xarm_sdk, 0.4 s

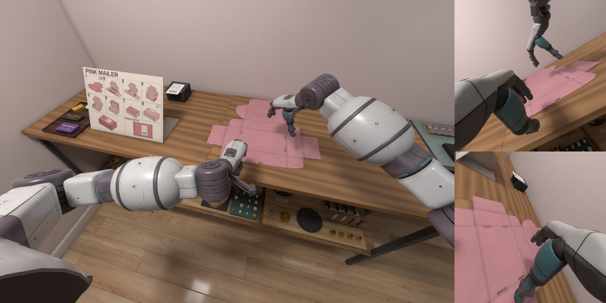R 811 -59 134, 17 -13 -98, 72 69 3, 119, tips 21 -14 152, 30 130 154, 6 130 154. L 586 77 94, 40 -7 -91, -92 0 -40, 53, tips 21 -21 153, 30 -94 155, 6 -94 154. Base. Head 14 49. Camera 166 20 635, 64 16 -75, 25 -97 0
right.set_servo_cartesian([810.9, -59.1, 133.9, 178.0, 12.0, 133.3])
right.set_gripper_position(850)
right.move_thumb(21.4, -13.7, 151.9)
right.move_index(29.9, 129.7, 153.6)
right.move_middle(5.8, 130.3, 154.5)
left.set_servo_cartesian([586.1, 77.4, 93.5, -156.3, -3.6, -91.5])
left.set_gripper_position(375)
left.move_thumb(21.2, -21.2, 153.3)
left.move_index(29.6, -94.0, 155.0)
left.move_middle(6.0, -94.2, 154.5)
base.move(0.0, 0.0, 0.0)
head.move(14.3, 48.8)

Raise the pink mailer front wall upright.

right.set_servo_cartesian([821.0, -43.6, 82.2, 177.8, 12.7, 134.8])
right.move_thumb(21.2, -13.5, 151.9)
right.move_index(30.0, 129.5, 153.6)
right.move_middle(5.7, 130.2, 154.5)
left.set_servo_cartesian([535.0, 58.3, 29.6, -145.5, -3.9, -92.6])
left.set_gripper_position(367)
left.move_thumb(21.2, -22.2, 153.3)
left.move_index(29.6, -94.3, 155.0)
left.move_middle(6.0, -94.1, 154.5)
base.move(0.0, -0.1, 0.0)
